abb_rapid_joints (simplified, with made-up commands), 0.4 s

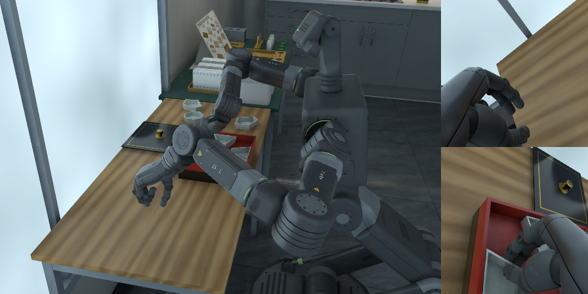R joints 107 18 -97 117 71 -98 122, 428 -24 73, -15 6 -99, 89 -42 -16, 0, tips 15 39 124, 24 52 125, 6 53 125, -10 43 56, -22 42 50. L joints 131 84 -107 120 77 -70 38, 466 373 165, 0 0 -100, -100 0 0, 23, tips 16 -28 125, 24 -66 125, 6 -66 125, -10 -41 66, -21 -39 59. Torso joints 174. Base. Camera 146 1173 797, 17 -86 -49, -98 -21 2
T_ROB_R: MoveAbsJ [107.2,18.2,-97.2,116.5,70.6,-98.1,122.4], v10, fine, tool0;
T_ROB_R: g_MoveTo 0.0;
T_ROB_R: Set_thumb [14.8,39.5,124.1];
T_ROB_R: Set_index [23.9,52.4,125.0];
T_ROB_R: Set_middle [6.1,53.3,124.6];
T_ROB_R: Set_ring [-10.0,42.9,55.6];
T_ROB_R: Set_little [-21.9,41.9,50.5];
T_ROB_L: MoveAbsJ [131.0,84.2,-107.3,120.0,77.3,-70.0,38.1], v10, fine, tool0;
T_ROB_L: g_MoveTo 23.0;
T_ROB_L: Set_thumb [15.6,-27.7,124.6];
T_ROB_L: Set_index [23.8,-65.8,125.4];
T_ROB_L: Set_middle [6.3,-65.5,125.5];
T_ROB_L: Set_ring [-9.7,-40.7,66.2];
T_ROB_L: Set_little [-20.9,-39.4,59.2];
Set_torso [174.0];
Set_base [0.0,0.0,0.0];

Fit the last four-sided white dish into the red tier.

T_ROB_R: MoveAbsJ [106.6,18.1,-97.7,116.4,69.8,-97.8,122.7], v20, fine, tool0;
T_ROB_R: Set_thumb [15.3,46.0,121.6];
T_ROB_R: Set_index [22.4,48.9,124.0];
T_ROB_R: Set_middle [6.1,50.8,123.6];
T_ROB_R: Set_ring [-10.1,43.2,55.5];
T_ROB_R: Set_little [-21.1,41.1,50.9];
T_ROB_L: g_MoveTo 22.7;
T_ROB_L: Set_thumb [15.5,-27.8,124.6];
T_ROB_L: Set_index [23.8,-65.6,125.3];
T_ROB_L: Set_middle [6.1,-65.0,125.4];
T_ROB_L: Set_ring [-9.8,-40.9,65.8];
T_ROB_L: Set_little [-21.4,-39.4,58.5];
